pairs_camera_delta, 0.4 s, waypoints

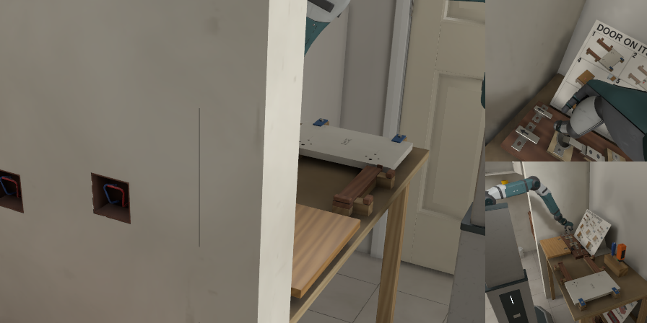R -142 118 1511, -16 97 15, -88 -21 42, 10, tips 15 29 124, 15 65 125, 6 44 74. Base. Camera 825, 2 -91 -41

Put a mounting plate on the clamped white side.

position x=-29 y=+53 z=+4 rotation rx=-1.4 ry=-0.2 rz=+0.5 grip=+1 thumb thumb_x=+0 thumb_y=+0 thumb_z=+0 index index_x=+0 index_y=+1 index_z=+0 middle middle_x=+0 middle_y=+0 middle_z=+0 | base forward=+0 left=+0 turn_left=+0.0
